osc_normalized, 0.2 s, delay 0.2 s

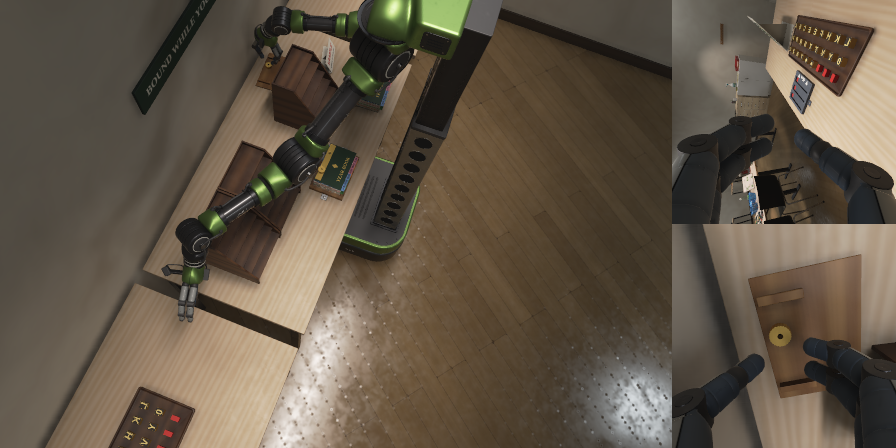R 555 -129 70, -3 3 -100, -100 5 3, 34, tips 0 -26 145, 12 25 146, -12 25 147. L 358 923 301, -19 91 -37, 13 -35 -93, 18, tips 0 18 146, 12 -17 147, -12 -17 147. Base. Camera -12 1059 1723, 5 -35 -94, -94 -33 7

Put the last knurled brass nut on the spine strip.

[0.000, 0.000, 0.000, 0.000, 0.000, 0.000, 0.47, 0.000, 0.000, 0.000, 0.000, 0.000, 0.000, 0.000, 0.000, 0.000, 0.000, 0.000, 0.000, 0.000, 0.000, 0.000, 0.72, 0.000, 0.000, 0.000, 0.000, 0.000, 0.000, 0.000, 0.000, 0.000, 0.000, 0.000, 0.000]
